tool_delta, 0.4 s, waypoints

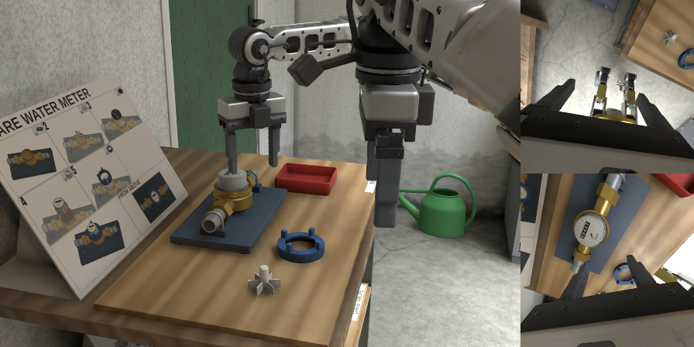R -17 381 1009, 0 100 -1, 91 0 41, 68. L 124 254 585, 0 100 0, 10 0 99, 110. Base. Camera 526, 0 37 93, 100 1 0

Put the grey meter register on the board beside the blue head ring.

R555481521500501527500 L501500500 B499500500
